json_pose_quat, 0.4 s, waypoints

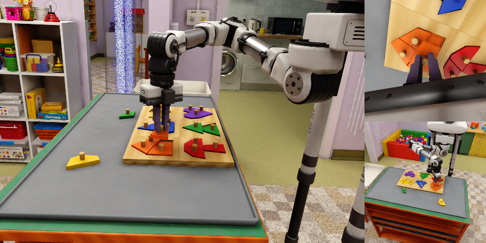R 631 -17 84, 0 0 -100, -84 -55 0, 13. Base. Camera 590 780 388, -2 -94 -34, -100 1 4
{"arm": {"position": [0.631, -0.017, 0.084], "rotation": [0.001, -0.880, 0.475, -0.002], "gripper": 0.013}, "base": [0.000, 0.000, 0.000]}

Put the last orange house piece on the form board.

{"arm": {"position": [0.616, -0.030, 0.063], "rotation": [-0.002, -0.873, 0.488, -0.001], "gripper": 0.000}}
